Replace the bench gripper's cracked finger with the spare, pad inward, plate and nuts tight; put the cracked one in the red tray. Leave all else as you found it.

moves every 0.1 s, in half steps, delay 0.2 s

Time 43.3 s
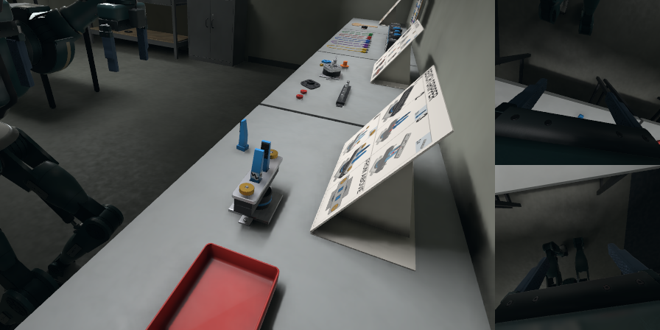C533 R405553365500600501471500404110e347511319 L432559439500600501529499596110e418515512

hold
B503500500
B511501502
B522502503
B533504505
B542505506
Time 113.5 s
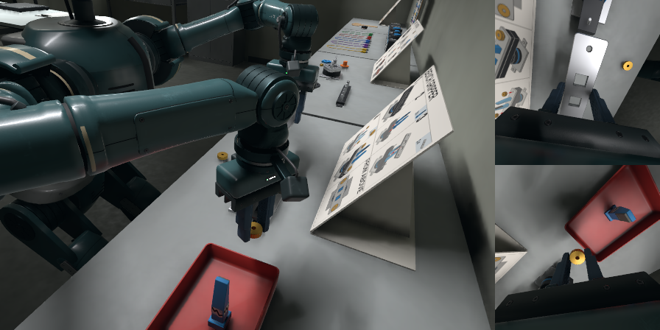C533 R505589336501600500427501432027e442538296 L526578421500600500407500538047e506528494

R440462491499434502500 L439462409e489470418
R458476494499456502500 L438476407e487478415
R478488498499478502500 L438500407e487488415
L444522415e488500421
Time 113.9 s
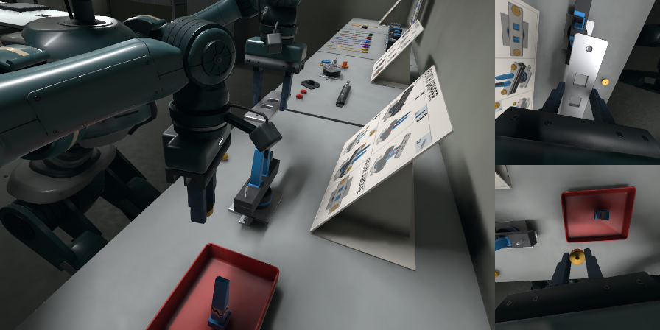C533 R488578334501600500482501402027e428539291 L514566403500600501407500538047e504519477

L463536441
L481542472
L495526490
R500498500
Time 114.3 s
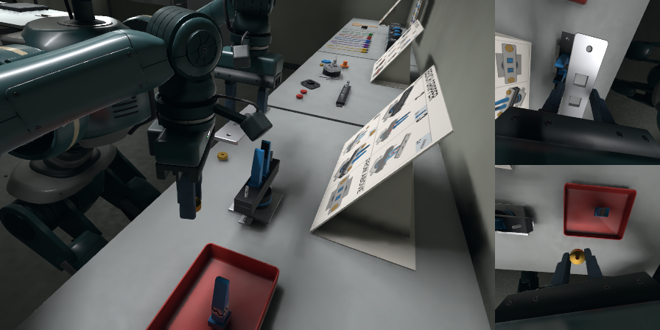C533 R485577333500600500492500400027e426540291 L502569385500600501407500538047e501518460

hold
L499500502
hold
L504500499
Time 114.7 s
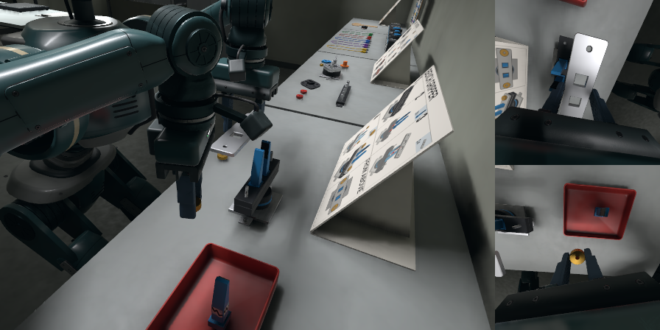C533 R485576333500600500492500400027e426540291 L501572384500600500407500538047e502520459

L523498492
L542498485
L547502482
L542506485
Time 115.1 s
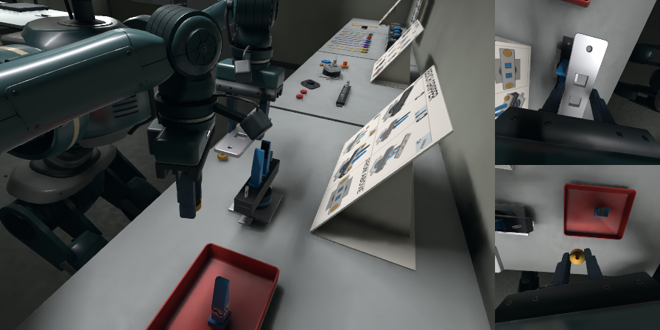C533 R485576333500600500492500400027e426540291 L504572383500600500407500538047e502520459

L526514491
L507522496
L501526498
L500530500
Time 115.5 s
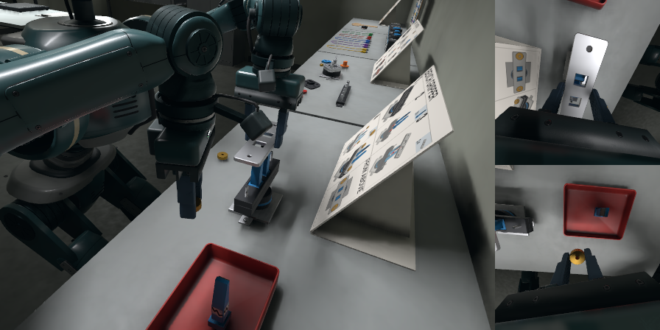C533 R485576333500600500492500400027e426540291 L511575380500600500407500538047e502524455

L500538500
L499544502
L500540500
L502534501
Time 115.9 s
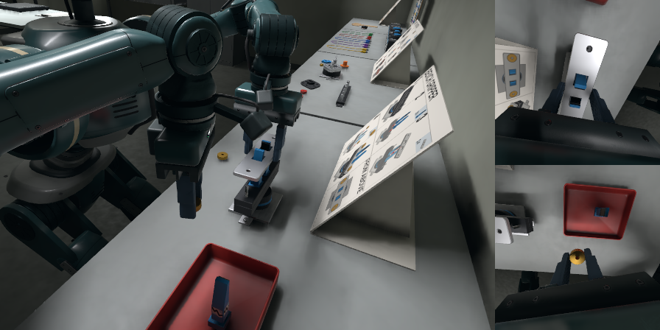C533 R485576333500600500492500400027e426540291 L511583380500600500407500538047e504527455

L500528500
L500526500
L500526500
L500524500
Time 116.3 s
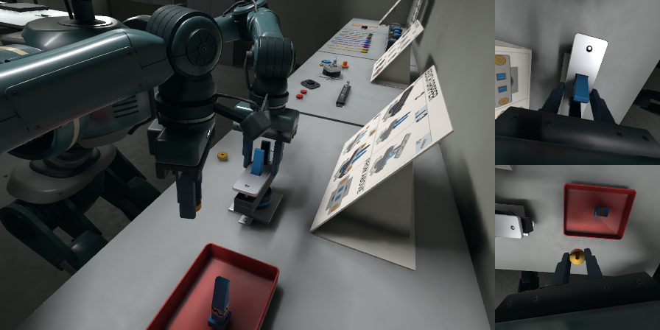C533 R485576333500600500492500400027e426540291 L511590380500600500408500538047e505530455

L500514500
hold
hold
L500506500500500500515
hold
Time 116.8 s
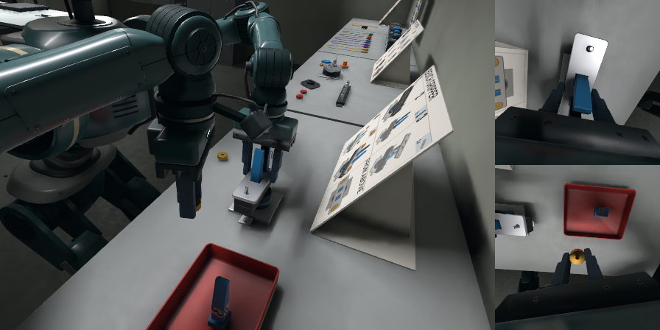C533 R485576333500600500492500400027e426540291 L511594380500600500407500538047e506532455

hold
L500500500
hold
hold
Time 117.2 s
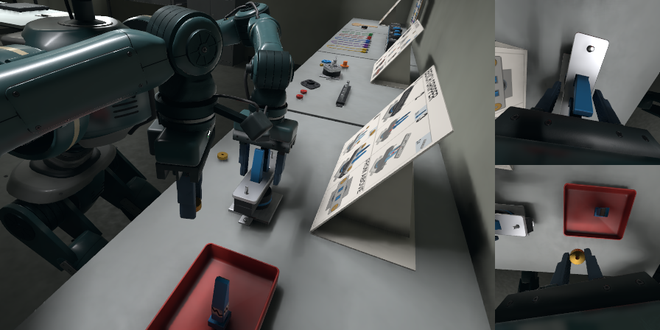C533 R485577333500600500492500400027e426540291 L511595380500600500407500538062e506533455

L500484500500498500484
L500458500500496500500e490474499
L498428501500476500500
L496406505500442500500
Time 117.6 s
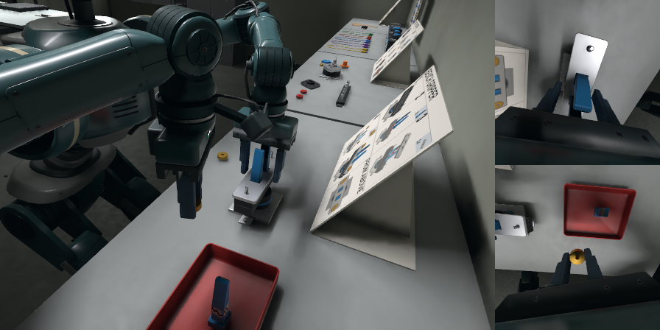C533 R485577333500600500492500400027e426540291 L511592380500600500407500537054e506532455

R507500510500496500500 L494392513500418500500
R522502531500490500500 L487384523500408500500
R538504555500482500500 L479388538499408502500
R551506575498476499500 L474396553499406502500e463430548
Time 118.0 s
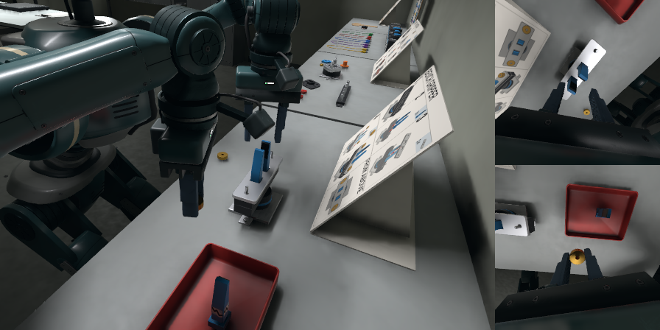C533 R486577335500600500494500400027e427539291 L510570382500600500401500490046e501521456

R558508588500474500500 L464420573500406500500e463432568
R559508590501472498500 L455454591500406500500e465444592
R552508578501476498500 L453494597499406502500e466460603
R539504559500482500500 L453534597499406502500e466474601
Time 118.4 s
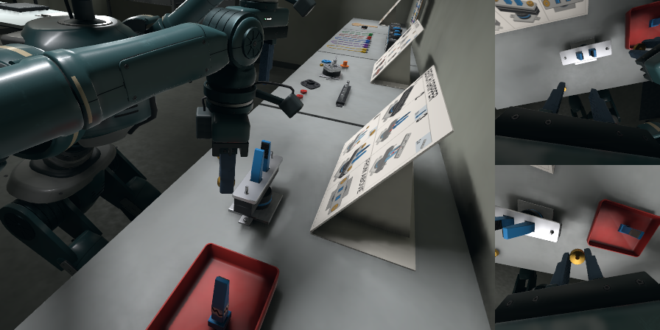C533 R497578352499600500512500401027e444534298 L504550395501600500432500427046e493506467

R523502534500490500500 L459570584501406502500e471484583
R509500513501496498500 L465594569501404502500e474490561
R502500501 L475606551499406502500e479492538
L481612538499406502500
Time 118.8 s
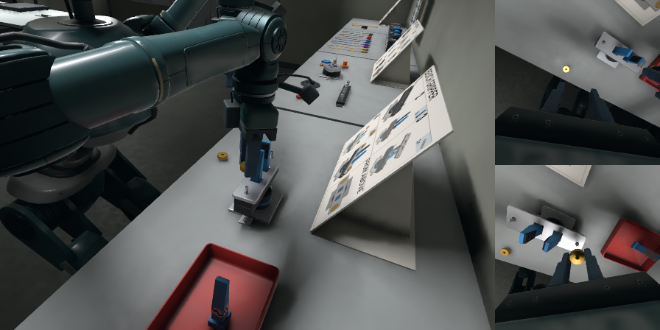C533 R505579363500600499524499403027e457531307 L494560415500600500499500400046e486499489

L488612528500408500500
L492610519500414500500
L495592509500426500500
L497566503499446502500
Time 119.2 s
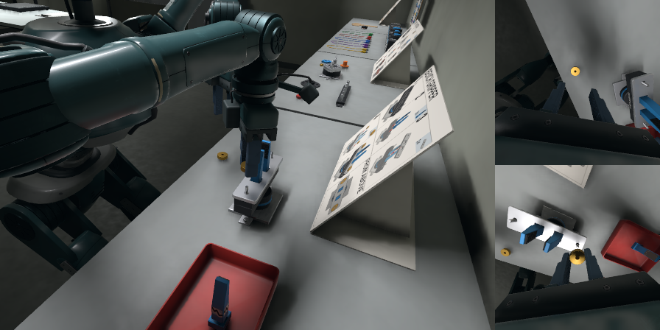C533 R505579363500600500524500403027e456531307 L490585423501600500564500423046e482497492

L499538502500468500500
L499516502500488500500
hold
hold
